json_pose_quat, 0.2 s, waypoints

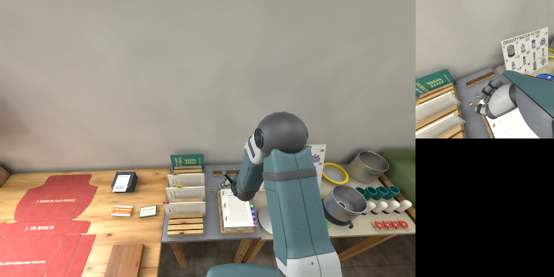R 516 181 243, 16 64 -75, 79 -54 -30, 14, tips 15 32 125, 21 61 126, 4 61 125. Base. Camera 20 185 1028, 71 11 -70, 15 -99 0
{"arm": {"position": [0.516, 0.181, 0.243], "rotation": [0.276, -0.849, -0.392, -0.221], "gripper": 0.014, "thumb": [0.015, 0.032, 0.125], "index": [0.021, 0.061, 0.126], "middle": [0.004, 0.061, 0.125]}, "base": [0.000, 0.000, 0.000]}

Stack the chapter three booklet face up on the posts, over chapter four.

{"arm": {"position": [0.524, 0.215, 0.235], "rotation": [0.229, -0.807, -0.514, -0.179], "index": [0.022, 0.061, 0.126]}}
